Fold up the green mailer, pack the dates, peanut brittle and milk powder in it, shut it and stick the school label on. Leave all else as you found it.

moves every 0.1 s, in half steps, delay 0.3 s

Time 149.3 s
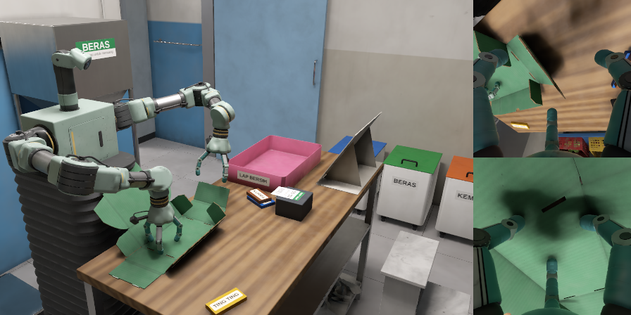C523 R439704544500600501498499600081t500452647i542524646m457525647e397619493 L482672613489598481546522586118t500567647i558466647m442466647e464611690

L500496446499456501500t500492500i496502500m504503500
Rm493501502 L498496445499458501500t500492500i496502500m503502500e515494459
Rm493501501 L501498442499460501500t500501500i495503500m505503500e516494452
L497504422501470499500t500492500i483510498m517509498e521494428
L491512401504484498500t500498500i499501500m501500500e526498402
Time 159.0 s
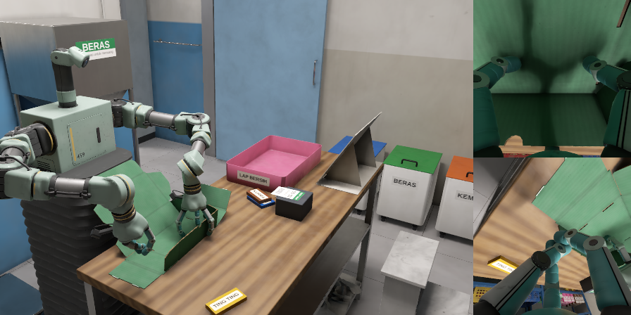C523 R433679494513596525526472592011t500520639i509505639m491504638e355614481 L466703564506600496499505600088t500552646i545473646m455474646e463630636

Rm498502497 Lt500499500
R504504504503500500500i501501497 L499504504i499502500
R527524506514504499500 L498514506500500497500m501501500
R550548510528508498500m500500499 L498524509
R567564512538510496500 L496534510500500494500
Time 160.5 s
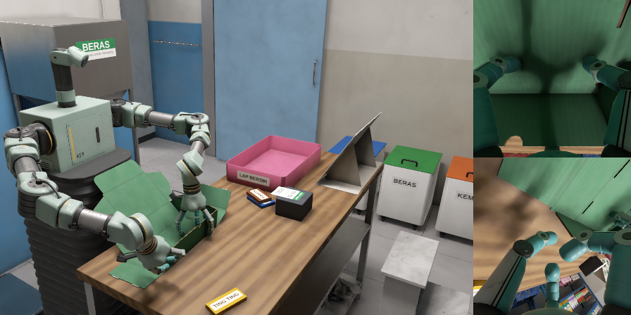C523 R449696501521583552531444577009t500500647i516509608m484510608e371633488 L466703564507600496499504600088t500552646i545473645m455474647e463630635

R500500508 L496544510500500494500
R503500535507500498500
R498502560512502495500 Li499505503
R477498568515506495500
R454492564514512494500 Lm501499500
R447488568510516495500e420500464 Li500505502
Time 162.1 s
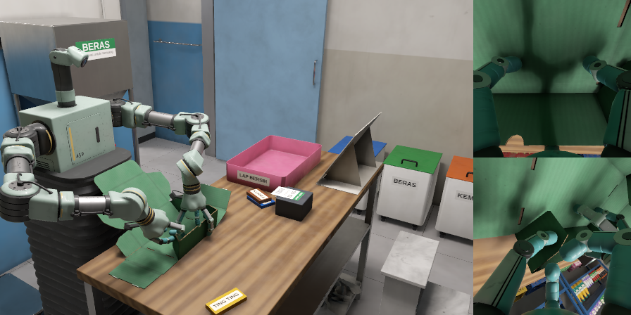C523 R450692534538580548549439562010t500499647i516509608m484510608e363631484 L466703564507600495499505600088t500552647i545474647m455474647e463630635

R412500491515476489500
R384502477518472486500
R382504462518476486500t500499500
R390508443514484491500 Lt500498501
R401510428512490495500
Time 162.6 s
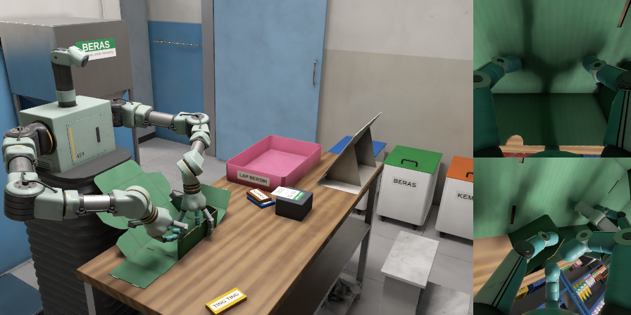C523 R448692535538578550548438562010t500501646i516509608m484510608e361632483 L466703564507600495499505600088t500552647i545474646m455474647e463630635

R406512425511492497500
R406514435510492495500
R400518477505490497500
R401522521501488499500 Li502506502
R420530560500486500500 Lm500501500
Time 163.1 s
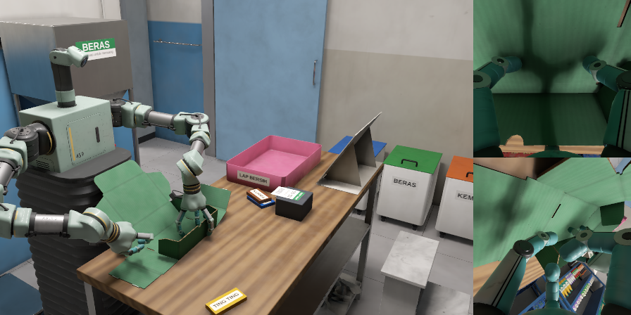C523 R423694522536569563535428560009t500500646i516509608m484510608e335637476 L466703564507600495499505600088t500552647i545474647m455474647e463630635

R453532571501486501500
R498518562501484501500
R534498543501482501500 Li502507502
R556472518500476500500e582496501
R565456502500470500500e591486503
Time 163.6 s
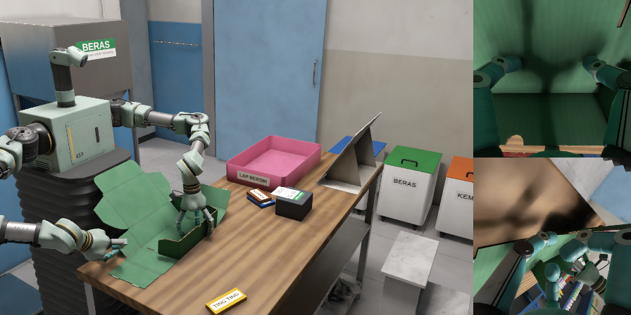C523 R404700526532567567528425560009t500500646i516509608m484510608e319639476 L466703564507600495499505600088t500552647i545473647m455474647e463630635

R567452500500464500500e607482509
R564458509497458500500t500501500
R558470525496456502500 Lm501500500
R550478537494456500500
R545488546493456499500t500502499
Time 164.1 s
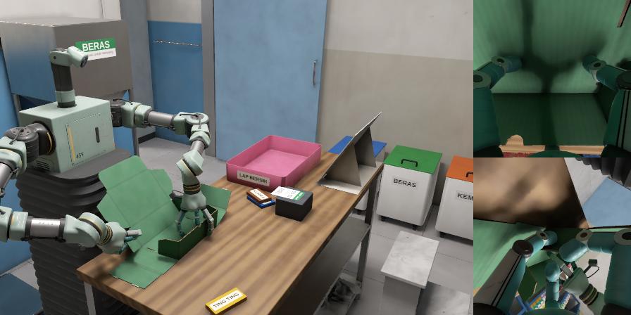C523 R413695531518566573516425564010t500499647i516509608m484510608e337638477 L466703564507600495499505600088t500552647i545474646m455474647e463630635

R538494550493456499500t500502499
R532502558490458499500 Lt500497501
R525510562490458499500t500502499
R515522567491462498500 Li503507502
R508530563491466498500
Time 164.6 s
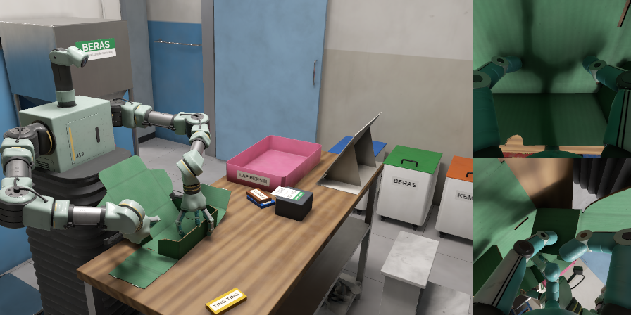C523 R423691537495569572495427569010t500499647i516509608m484510608e361635483 L466703564507600495499505600088t500552647i545474646m455474647e463630635

R501524544
hold
hold
R501500501500500500500t500499500 Li503508501m500501500
hold
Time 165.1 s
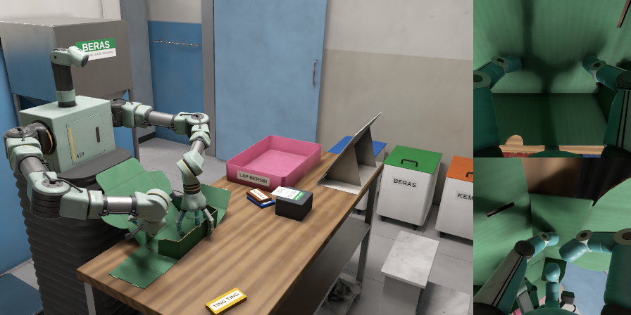C523 R427695551474574562472433568010t500501646i516509608m484510608e378634493 L466703564507600495499505600088t500552647i545474647m455474647e463630635

Rt500498501
hold
Lt500497500
Rt500498501
hold
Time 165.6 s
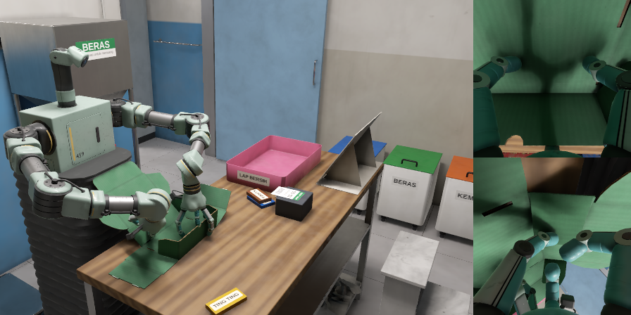C523 R427696552474574562471433568010t500501646i516509608m484510608e378634493 L466703564507600495499505600088t500552647i545474646m455474647e463630635

R503500500
hold
Rt500499501 Li502508502
Lt500497501
hold
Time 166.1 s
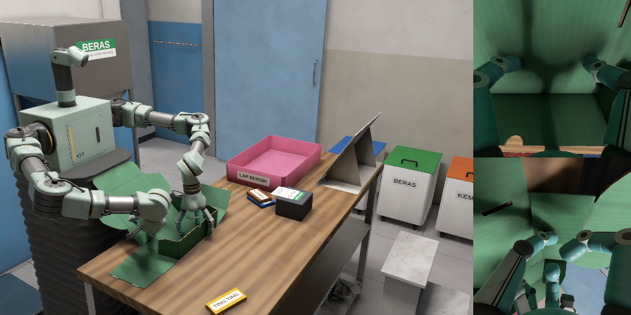C523 R427696552474574562471433568009t500500646i516509608m484510608e378635493 L466703564507600495499505600089t500552646i545473646m455474647e463630635

hold
R511490478494504498500 Li503509503
R531474442486510495500 Lt500497502
R536466412475518492500 Lm501500500
R524472404471522490500
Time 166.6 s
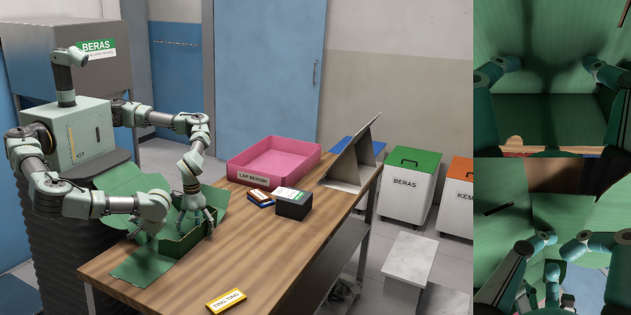C523 R427696552474574562471433568009t500500647i516509608m484510608e378635493 L466703564507600495499505600089t500552646i545473646m455474647e463630635

R505482408467524492500t500501499
R491488414467526492500
R480490423466528493500
R472492432466530496500
R467492438464530498500 Lt500497500
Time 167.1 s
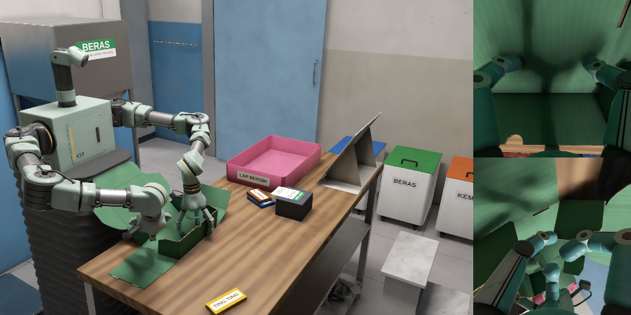C523 R432691534486585551478447582010t500499647i516509608m484510608e373626489 L466703564507600495498505600088t500552647i545474647m455474646e463630635

R465492440463530499500
R465494440465528501500
R467494441465528501500 Li503509501
R466502442466528502500
R467514444465528503500
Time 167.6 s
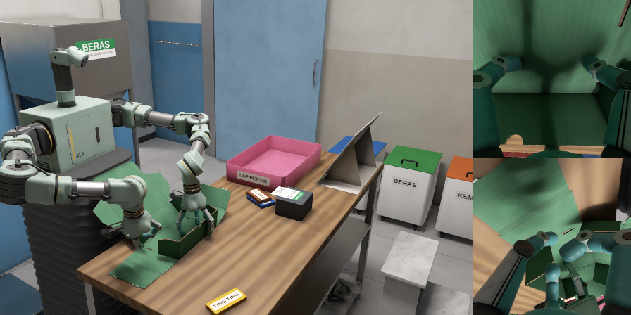C523 R426690517498596528497472596009t500500646i516509608m484510608e361618483 L466703564507600495499505600088t500552647i545474647m455474646e463630636

R467526447465528506500 Lm500501501
R470530446464528508500
R473544455468526509500e514504505
R481564467475520507500e522520506 Lm501501500
R489566482485512505500e522526506 Lt500496501
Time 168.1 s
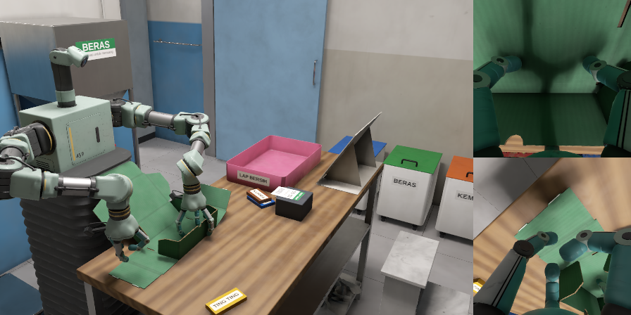C523 R418692503500600501519499598009t500500646i516509608m484510608e354614481 L466703564507600495498505600089t500552646i545474646m455474647e463630635

R497552497
R508528512
R513510525
R517504532t500499501
R517506532 Lm501500499
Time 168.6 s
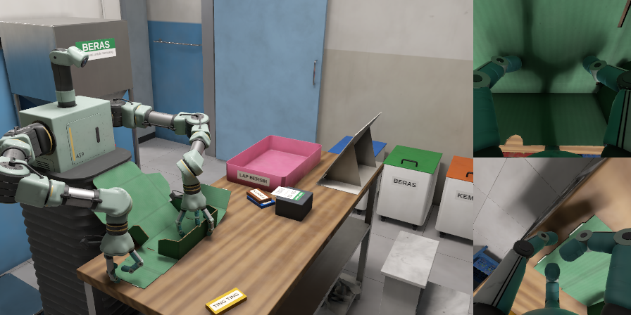C523 R414704495494599484532517593009t500500646i516509608m484510608e357617481 L466703564507600495498505600089t500552646i545474646m455474647e463630635

R516506530
R513506528
R513506525t500504499
Rt500506498
R508508512t500508497 Li503509502
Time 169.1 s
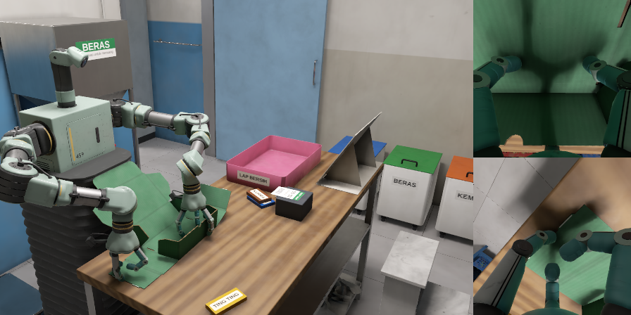C523 R416704500494598483533518593012t500497648i516509608m484510608e362618483 L466703564507600495498505600088t500552646i545474646m455474646e463630635

R506504508t500510495
R505500507t500512494 Lm500500501
R505494507t500513494
R505488507 Lt500495501
R505482507t500514493
